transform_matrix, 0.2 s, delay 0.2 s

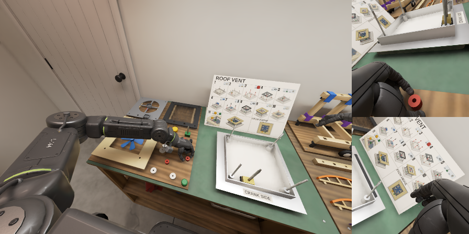R 518 -436 226, 0 0 -100, 90 44 0, 81, tips 13 -10 103, 18 89 104, 3 90 105, -11 90 102, -24 88 86. L 413 43 25, -29 -22 -93, -61 79 0, 17, tips 13 -19 105, 12 -60 105, 5 -36 62, -8 -34 56, -18 -33 50. Base. Camera 134 21 542, 71 19 -68, 26 -97 0
right matrix: -0.436 0.900 0.001 0.518 0.900 0.436 0.002 -0.436 0.001 0.002 -1.000 0.226; gripper: 0.081; thumb: 0.013 -0.010 0.103; index: 0.018 0.089 0.104; middle: 0.003 0.090 0.105; ring: -0.011 0.090 0.102; little: -0.024 0.088 0.086
left matrix: -0.742 -0.607 -0.285 0.413 -0.567 0.795 -0.216 0.043 0.358 0.002 -0.934 0.025; gripper: 0.017; thumb: 0.013 -0.019 0.105; index: 0.012 -0.060 0.105; middle: 0.005 -0.036 0.062; ring: -0.008 -0.034 0.056; little: -0.018 -0.033 0.050
base: 0.000 0.000 0.000

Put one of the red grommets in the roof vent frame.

right matrix: -0.436 0.900 0.001 0.519 0.900 0.436 0.002 -0.436 0.002 0.002 -1.000 0.226
left matrix: -0.742 -0.607 -0.283 0.415 -0.565 0.794 -0.223 0.041 0.361 -0.005 -0.933 0.024; gripper: 0.009; thumb: 0.013 -0.024 0.105; index: 0.012 -0.055 0.105
